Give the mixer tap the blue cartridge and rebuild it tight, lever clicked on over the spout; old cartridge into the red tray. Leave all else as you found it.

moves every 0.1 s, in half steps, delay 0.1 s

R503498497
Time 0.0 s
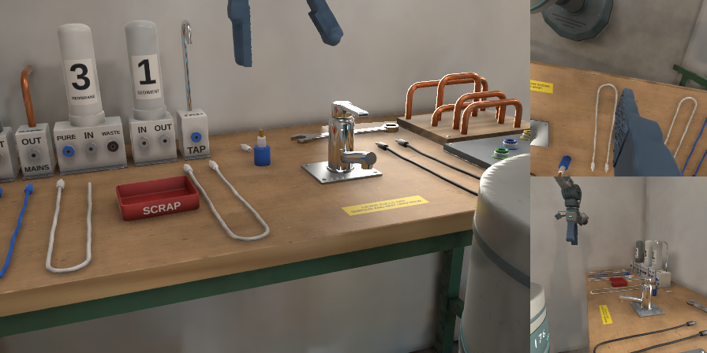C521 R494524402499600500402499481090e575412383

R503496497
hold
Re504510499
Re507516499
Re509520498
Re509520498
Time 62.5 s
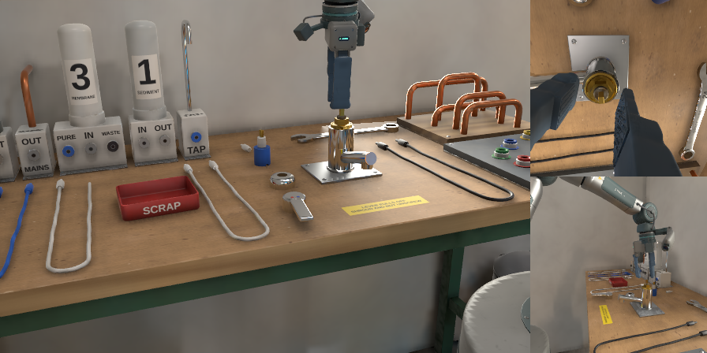C521 R533557500501599514511486598041e578463413

R507500499502516499500
R503498497
hold
hold
R502502499500500500500
R503508497500502500500
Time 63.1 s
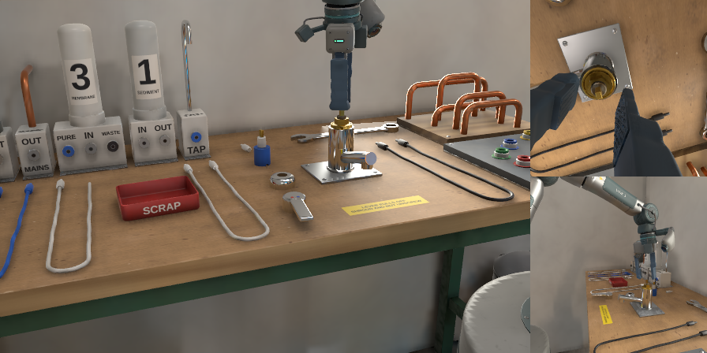C521 R534558500503599514521486597041e578464413

R503516497
R502520496
R501526494
R501528494
R499524493
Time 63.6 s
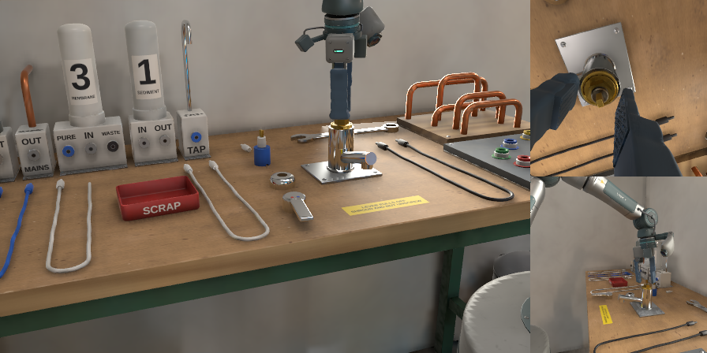C521 R534564500504599514522486596041e577464414

R500516490
hold
R502500496
hold
R502502496500500500460
hold
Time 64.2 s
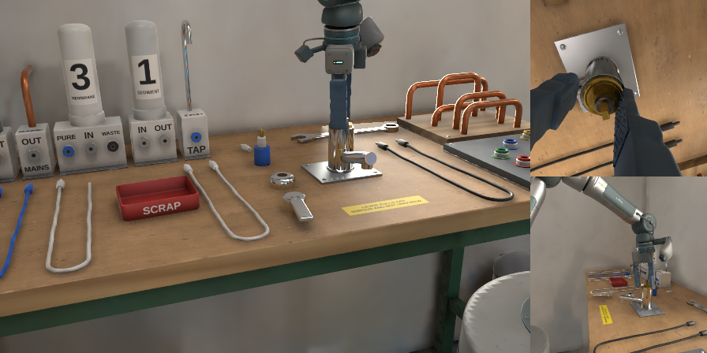C521 R534567499503599514522485596041e577464414

hold
hold
hold
hold
hold
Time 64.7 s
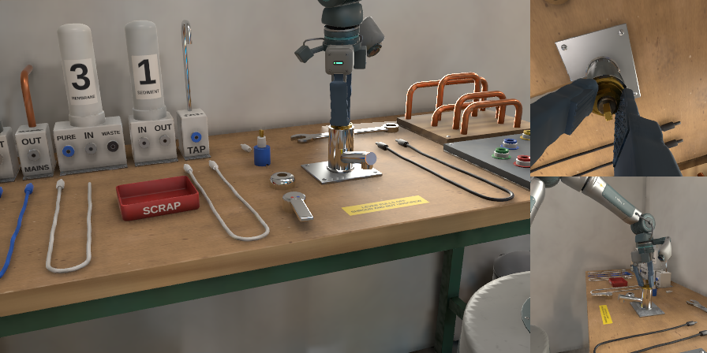C521 R534567498503599515522485596023e577464414

hold
R500500497497498500500
R501500494497494500500
R499500493497482500500
R496500493500468500500
R496500493500454500500
R496500493500450500500
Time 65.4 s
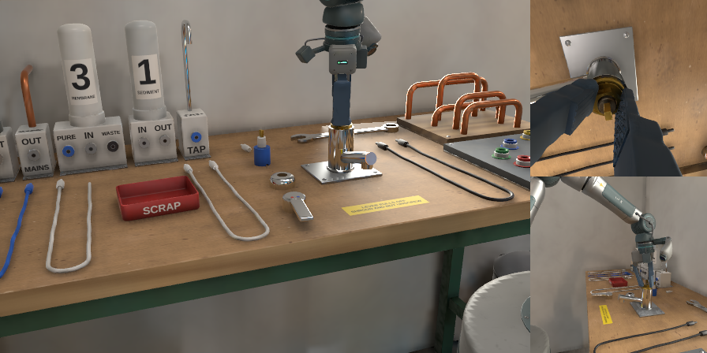C521 R533567498500599515502485599023e577464413

R498500491500460500500
R499500493500474500500
hold
hold
hold
